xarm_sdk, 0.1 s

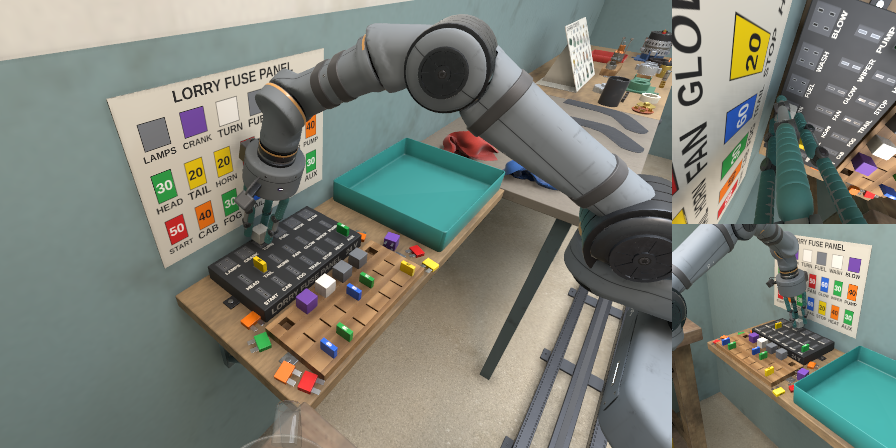R 755 159 68, 31 2 -95, -45 -88 -16, 33. Base. Camera 265 519 542, 50 -62 -61, -76 -65 3
arm.set_servo_cartesian([755.1, 158.5, 68.1, -170.2, -15.3, -29.8])
arm.set_gripper_position(219)
base.move(0.0, 0.0, 0.0)

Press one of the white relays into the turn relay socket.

arm.set_servo_cartesian([755.2, 158.5, 61.6, -170.5, -15.0, -29.9])
arm.set_gripper_position(165)
base.move(0.0, -0.2, 0.0)
